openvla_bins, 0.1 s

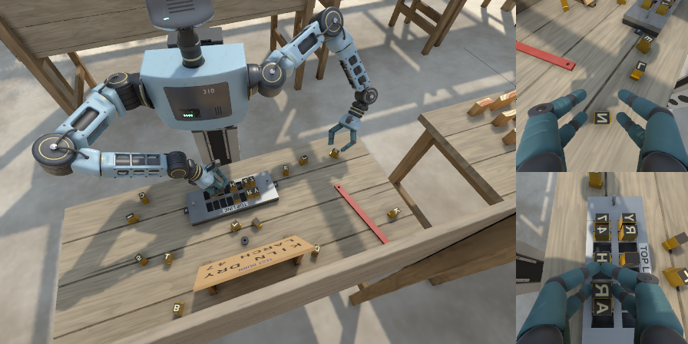R -140 46 987, 53 31 79, 32 79 -52, 0, tips 19 -10 128, 19 6 127, -19 19 131, -19 -20 131. L 335 -113 1077, -40 86 33, -80 -50 34, 41, tips 19 29 131, 19 -29 131, -19 -29 131, -19 29 131. Base. Camera 1791, -1 -55 -84

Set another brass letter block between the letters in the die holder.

128 128 128 128 128 128 0 128 128 128 128 128 128 128 128 128 128 128 128 128 129 129 128 128 128 95 128 128 128 128 128 128 128 128 128 128 128 128 128 128 128
